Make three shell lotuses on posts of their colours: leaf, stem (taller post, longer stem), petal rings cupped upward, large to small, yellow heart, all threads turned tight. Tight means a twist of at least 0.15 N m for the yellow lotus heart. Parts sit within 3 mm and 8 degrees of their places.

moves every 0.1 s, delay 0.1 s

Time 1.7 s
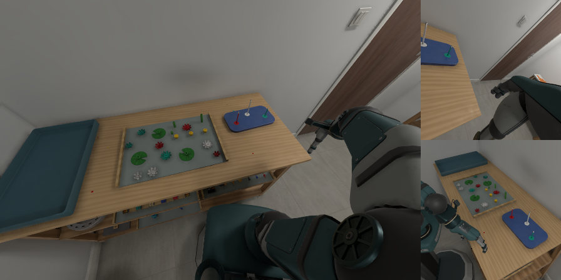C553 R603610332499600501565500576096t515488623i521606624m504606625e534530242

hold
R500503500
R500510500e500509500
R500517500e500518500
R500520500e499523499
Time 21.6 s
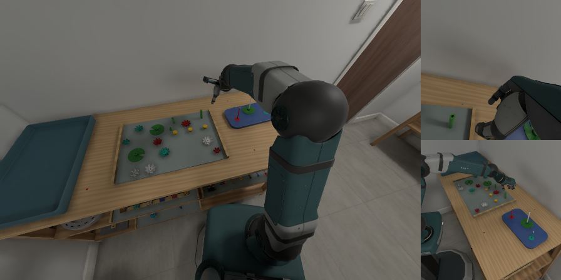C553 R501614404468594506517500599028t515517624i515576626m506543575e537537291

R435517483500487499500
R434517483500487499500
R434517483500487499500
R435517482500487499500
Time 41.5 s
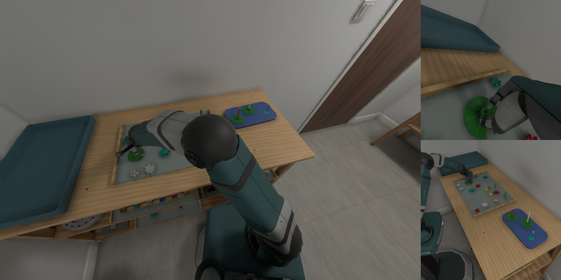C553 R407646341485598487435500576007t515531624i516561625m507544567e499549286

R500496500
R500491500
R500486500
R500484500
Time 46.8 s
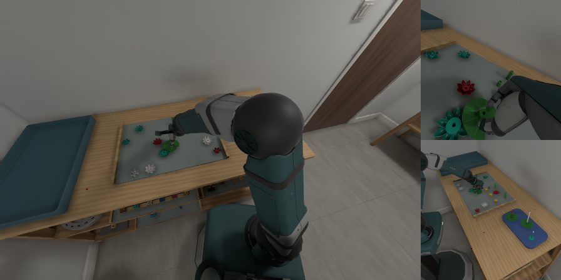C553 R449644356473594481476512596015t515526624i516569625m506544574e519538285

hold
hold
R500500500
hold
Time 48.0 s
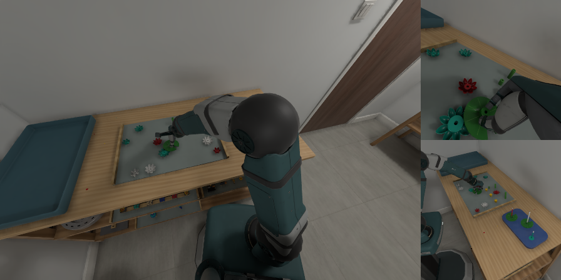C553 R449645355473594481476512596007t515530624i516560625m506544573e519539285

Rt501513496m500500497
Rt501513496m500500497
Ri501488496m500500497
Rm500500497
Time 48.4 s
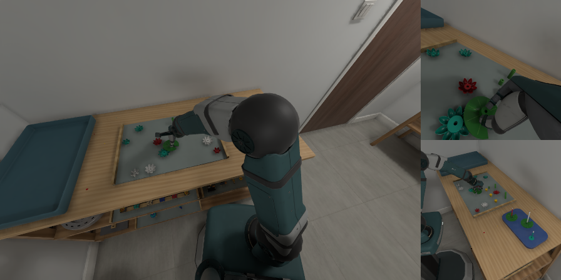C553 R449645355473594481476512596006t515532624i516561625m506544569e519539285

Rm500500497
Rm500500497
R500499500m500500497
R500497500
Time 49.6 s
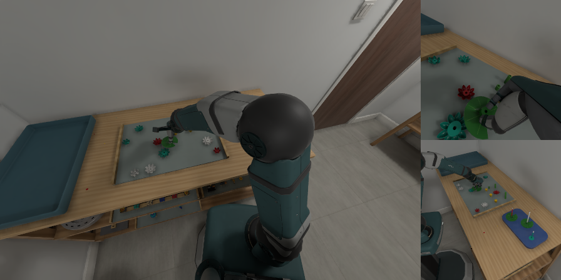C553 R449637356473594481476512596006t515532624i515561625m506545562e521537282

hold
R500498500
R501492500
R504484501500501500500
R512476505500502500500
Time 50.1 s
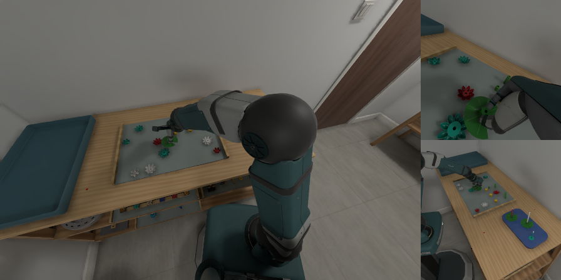C553 R449634356473594481476512596006t515532624i515561625m506545562e523536281

R521472509500504500500
R534474515500507500500
R545479519500510500500
R555485523501511499500
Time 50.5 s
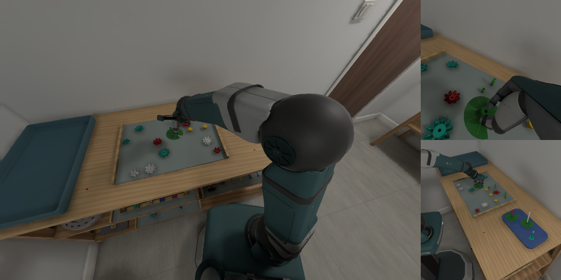C553 R462624361471594484485512598006t515532624i515561625m506545562e530533276

R560490526501512499500
R563493527501512499500
R563493528502512498500
R564493528502511498500
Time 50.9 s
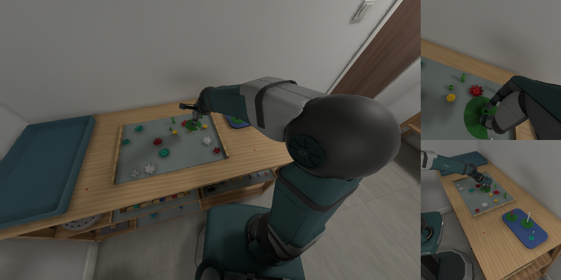C553 R485620371470595491502510599006t515532624i515561625m506545562e537531274

R564493527502511498500
R565493527502511497500
R565493527502511497500
R565493528502510497500
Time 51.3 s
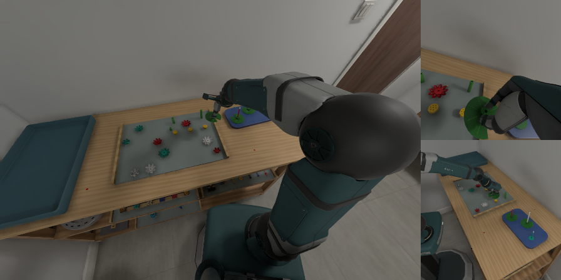C553 R507618381471596497516508598006t515532624i515561625m506545562e540531274

R565493528502510497500
R565493527502510497500
R565493527502509497500
R565493527502509497500
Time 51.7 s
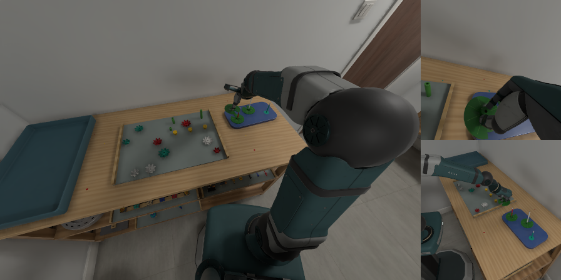C553 R535614393475597504531504595006t515532624i515561625m506545562e544532280

R565494527502509497500
R565494526501509497500
R565493527501508497500
R565495527501508497500
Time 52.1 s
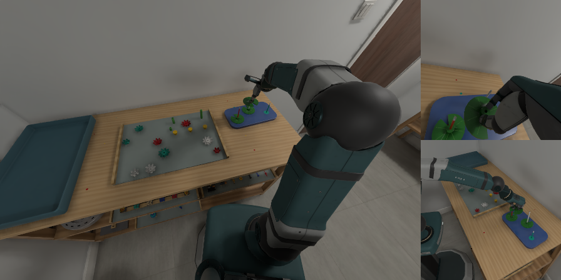C553 R557612403478597507542502591006t515532624i515561625m506545562e548535286

R563499526501508498500
R557507523501508498500
R549516520501506499500
R534524513501504499500
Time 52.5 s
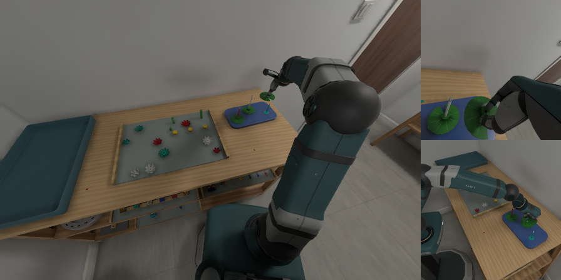C553 R580612413481598510551501586006t515532624i515561625m506545562e555540297

R522527508501503499500
R511524503
R505517501
R502511500
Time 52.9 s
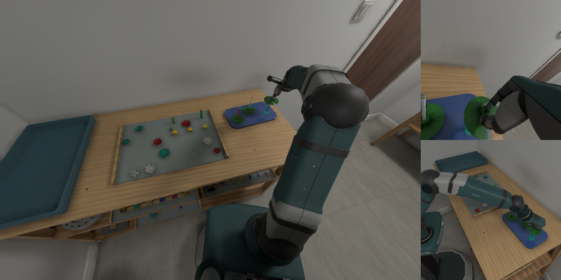C553 R588623416483598511554500584006t515532624i515561625m506545562e560545303

R501505501
R501502500
R500501500
hold
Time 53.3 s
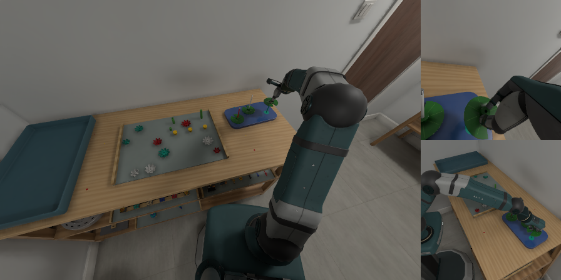C553 R589624416483598512554500584006t515532624i515561625m506545562e560546304

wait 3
R499501500
R499504500
R500506500
R500506500
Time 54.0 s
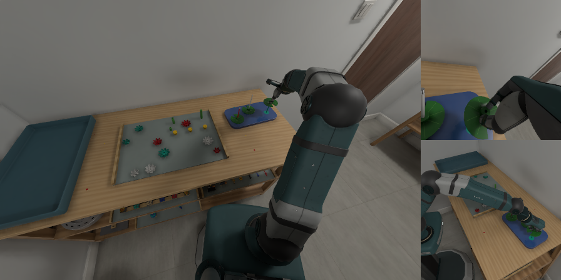C553 R588625416483598512554500584006t515532624i515561625m506545562e560546304

R500506500
R500506500
R500506500
R500506500
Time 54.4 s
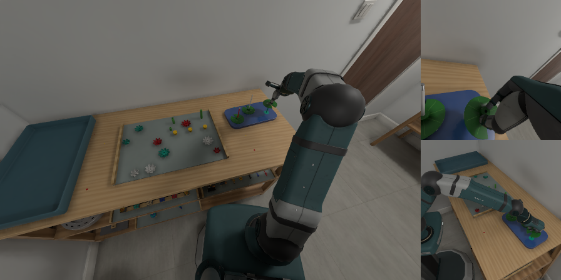C553 R588628416483598512554500584006t515532624i515561625m506545562e560546305

R500505500
R500500500
hold
hold
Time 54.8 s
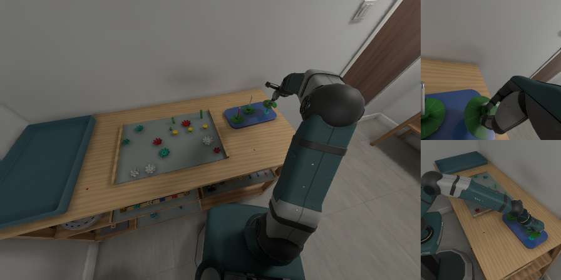C553 R588628416483598512554500584006t515532624i515561625m506545562e560547305

hold
hold
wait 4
R499501500
R499503500
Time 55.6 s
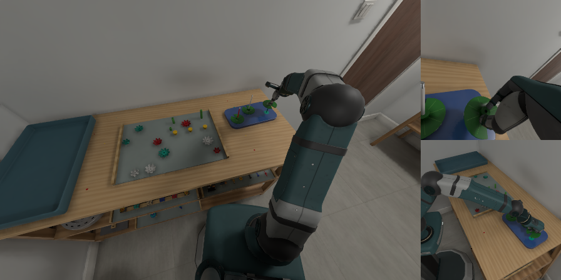C553 R588628416483598512554500584006t515532624i515561625m506545562e560546305

R500504500
R500503500
hold
hold
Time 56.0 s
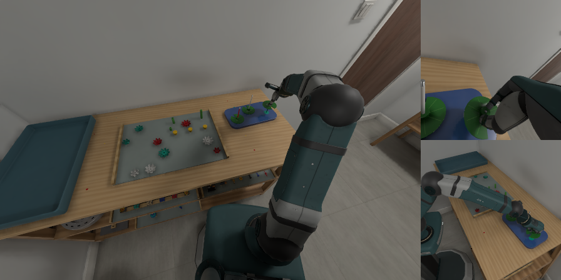C553 R588629416483598512554500584006t515532624i515561625m506545562e560547305

hold
R500507500
R500515500
R500522500
R500522500
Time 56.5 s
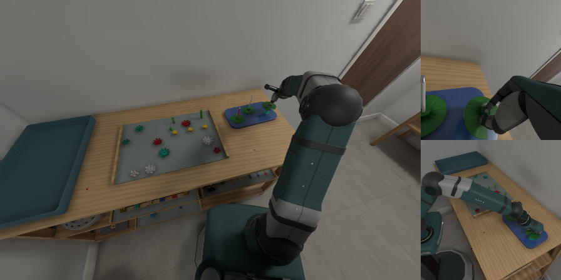C553 R588633416483598511554500584006t515532624i515561625m506545562e561548307

R500522500
R500519500
R500513500
R500508500
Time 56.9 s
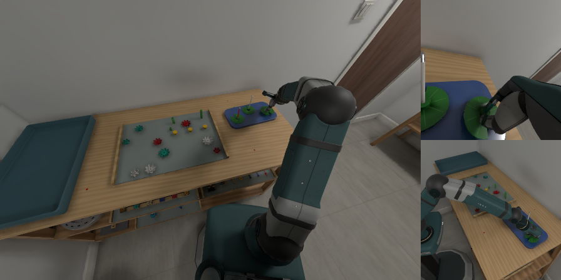C553 R588642416483598511554500584006t515532624i515561625m506545562e562550309

hold
R500501500
hold
hold
Rt501506498i501494498
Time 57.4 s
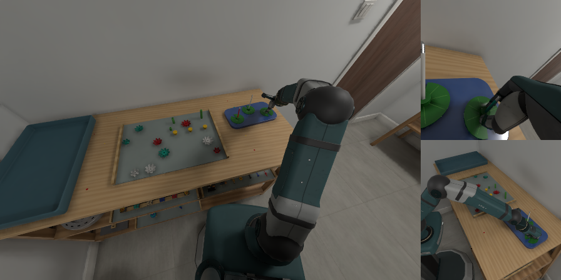C553 R588643416483598512554500584008t515531624i515562625m506545562e562551310

Rt500499500i500499500
Rt500498500i500502500
Rt500496500i500504500
Rt500490500i500511500m500500502
Rt500485500i500516500m500497504
Rt500484500m500499505
R500500500t500488500i500509500m500500506
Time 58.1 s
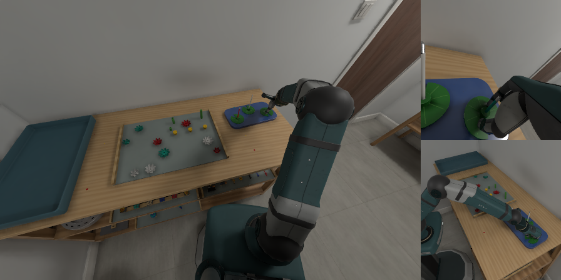C553 R588643416483598512554500584025t515519624i515575625m506543565e562551310

Rt501492500i500503500m500500506
Rt501496500i500499500m500500506
Rt500505500
Rt500513500i500493500m500500501
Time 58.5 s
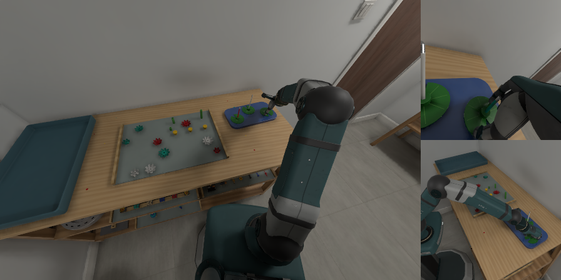C553 R588643416483598512554500584036t516510624i515579625m506543573e562551310

Rt500506500i500498500m500500501
Rt500504500i500495500
R500495500t500507499i501492499m500500497
R500487500t500507499i500493499
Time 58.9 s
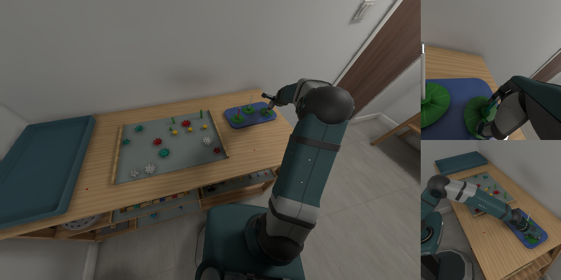C553 R588643416483598511554500584025t516519624i516574625m506543574e562550309

R500477500t499497500i499504500m500500501
R500468500m500500502
R499457500m500500502
R496447499m500500501
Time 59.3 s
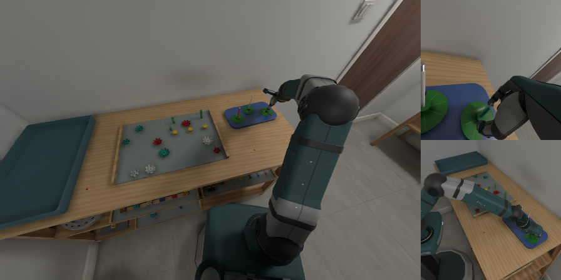C553 R588632416483598512554499584026t515518624i515575625m506543573e560547305

R486445498500498500500i500501500
R470448497500495500500
R454463496500493501500
R441483495500492502500
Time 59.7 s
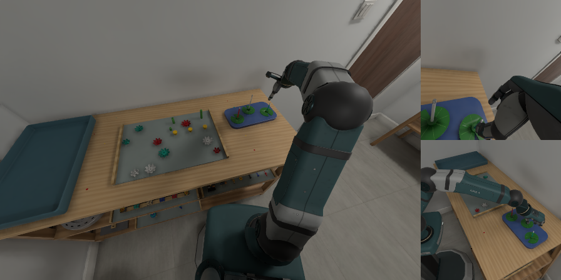C553 R582613415482598511551499586028t515517624i515576625m506543574e557542300

R434500494500492502500
R432509494501492503500
R431512493502492504500
R431513493502493504500
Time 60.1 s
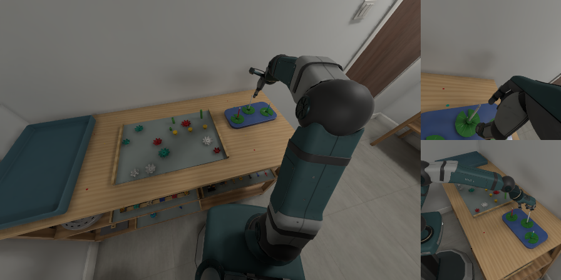C553 R554611413478597510540500592028t515517624i515576625m506543574e548538294

R431513493501493505500
R431513493501493505500
R431513494501493504500
R431513494501492504500
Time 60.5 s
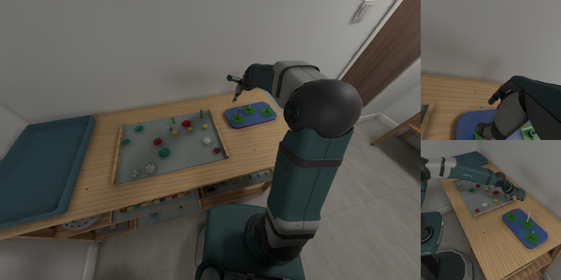C553 R530615410472595510532500595028t515517624i515576625m506543574e543538293

R434515493501492504500
R441517494501492503500
R451518495500493502500
R463520497500495501500
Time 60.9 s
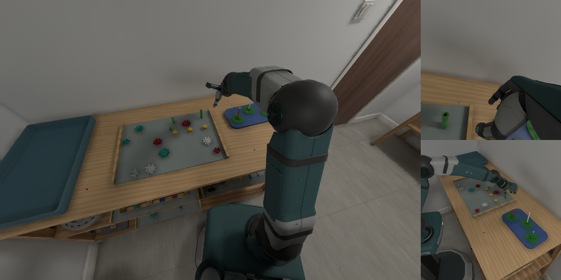C553 R502622408466594507520500598028t515517624i515576625m506543574e535540296

R474519497500496501500
R485517498
R493512499
R498508500
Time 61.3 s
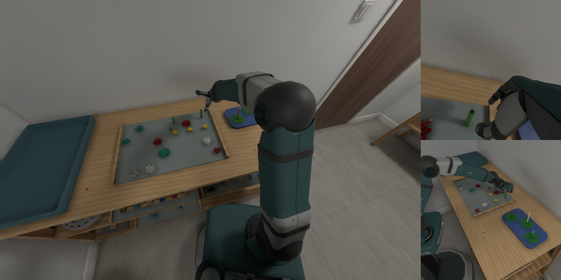C553 R493629407465594505515500599028t515517624i515576625m506543574e532542299

R499503500
R499501500
hold
hold
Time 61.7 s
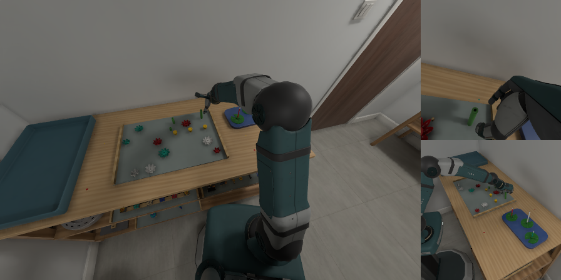C553 R492631407465594505515500599028t515517624i515576625m506543574e532543300

hold
R497509500500499500500t500511500i500490500
R494518500t501504500i501497500
R492525500500499500500t500503500i500497500
R491525501500498500500t500503500i500495500
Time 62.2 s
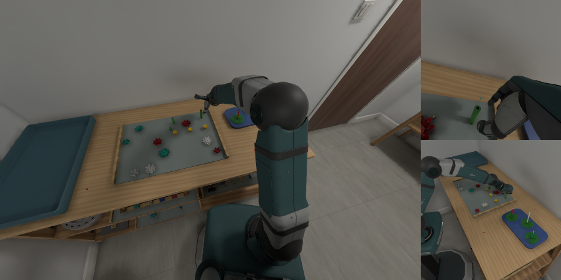C553 R491636407465594505514500599020t515523624i515571625m506543574e530545302

R491523501t500503500i499496500
R493519501t500503500i500495500
R496513500t500503500
R497508500t501503500i501495499
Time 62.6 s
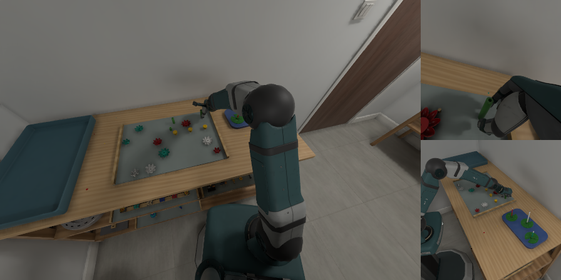C553 R488644407465594504512500599016t515525624i515567625m506543574e528547306

Rt500502500i500499500
R499502500t500503499i500496499
Rt500499500i500501500
Rt500500501
Rt500502501i500498501
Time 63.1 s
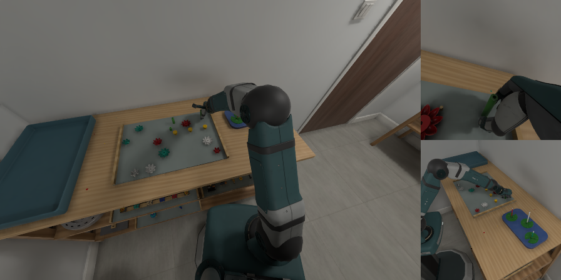C553 R487646407465594504512500599012t515527624i516564625m506543574e528548307

Rt500504500
Rt500506500i500496500
Rt499505500i500494500
Rt500504500i501494500
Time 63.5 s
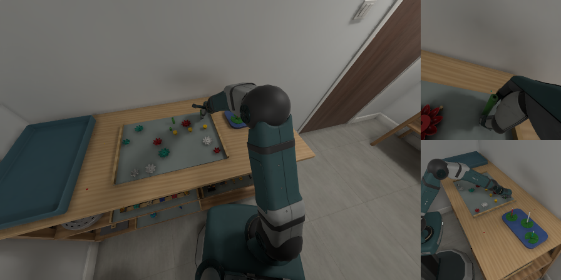C553 R487646407465594504512500599004t515533625i516560626m506543574e528548307

Rt500505500i501494500
Rt500504499i500496499
Rt501508497i501492497m500500498
Rt502513495i502487494m500500497
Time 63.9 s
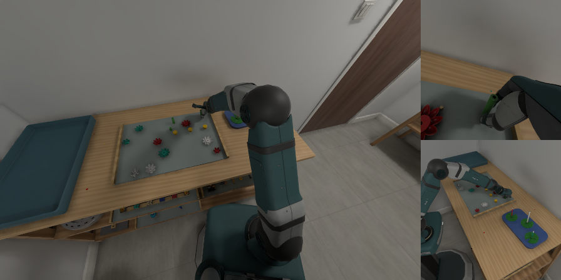C553 R487646407465594504512500599002t515534625i516558626m506543574e528548307

Rm500500497
Rt501514496i502487495m500500497
Rm500500497
Rm500500497
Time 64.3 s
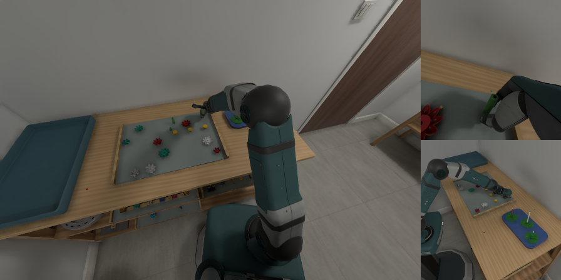C553 R487646407465594504512500599001t515534624i516557625m506544570e528548307

Rt502514496m500500497
hold
Rm500500497
R500499500
R500497500m500500497
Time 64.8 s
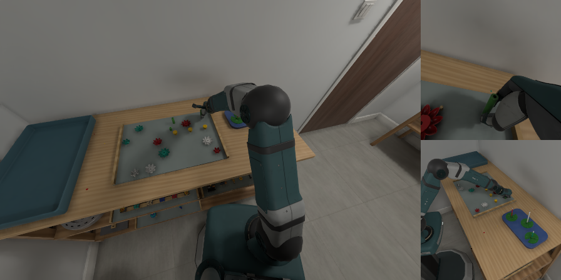C553 R487646407465594504512500599001t515535624i516558625m506544566e528548307

R500494500
R500490500
R500487500m500501498
R500485500
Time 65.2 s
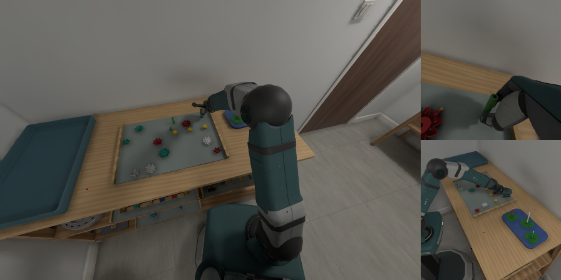C553 R487644407465593504512500599001t515535624i516558625m506544564e528548306

R500485500
R500491500
hold
R500499500
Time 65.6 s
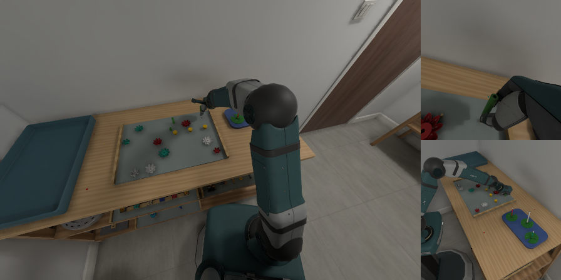C553 R487639407465594504512500599001t515535624i516558625m507545562e529546304

hold
hold
hold
R504494501
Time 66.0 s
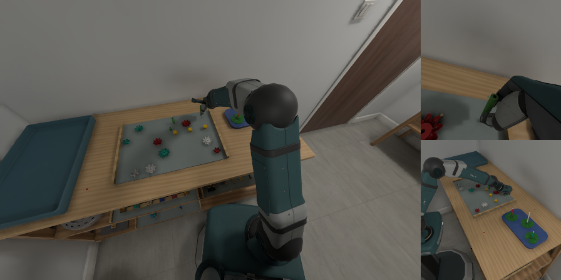C553 R487639407465594504512500599001t515535624i516558625m507545562e529546304

R510487502500501500500
R520482503500503500500
R529481505500505500500
R539480507500507500500
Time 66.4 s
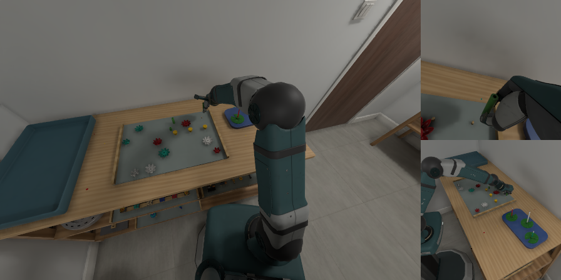C553 R492634408465594505515500599001t515535624i516558625m507545562e531544302

R548480509500509500500
R554480510500510500500
R558480511500510500500
R560480511500510499500
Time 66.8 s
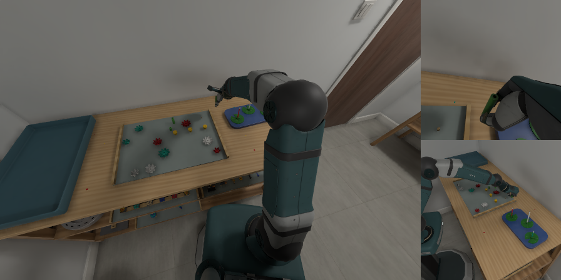C553 R514624412466593511530500596001t515535624i516558625m507545562e539541298

R561480511500511499500
R562480511500511500500
R561480511500511500500
R556483510500509499500
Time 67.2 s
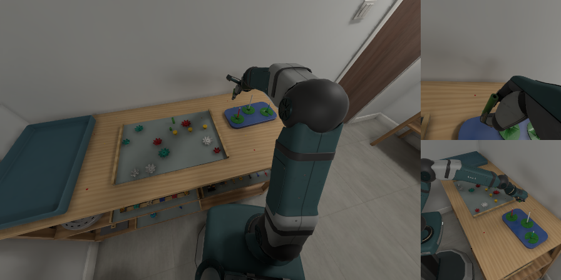C553 R539616417468593515544500590001t515535624i516558625m507545562e545540298

R550487509500508499500
R543491507500507500500
R535496506500506500500
R526500504500504500500
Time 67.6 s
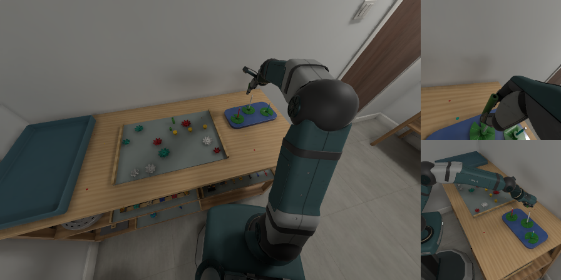C553 R556612420470594518553500585001t515535624i516558625m507545562e550541299

R517504502
R509504501500501500500
R504504500
hold
